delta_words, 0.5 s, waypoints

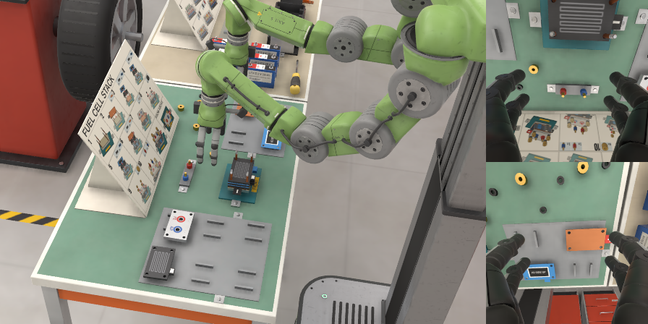R 35 1172 1628, 0 100 0, 17 0 98, 108, tips 18 -62 147, 18 62 147, -18 62 147, -18 -61 147. L -27 1186 1364, -1 100 0, -15 0 -99, 108, tips 18 62 147, 18 -62 147, -18 -61 147, -18 62 147. Base. Camera 1296, 3 67 74, 100 -5 0

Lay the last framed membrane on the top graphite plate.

R left 6 down 3 away 2 tipaway 0 open 1i500501500m500500500r500500500 L left 6 down 3 away 2 tipaway 0 close 1t500500500i500500500m500500500r500500500
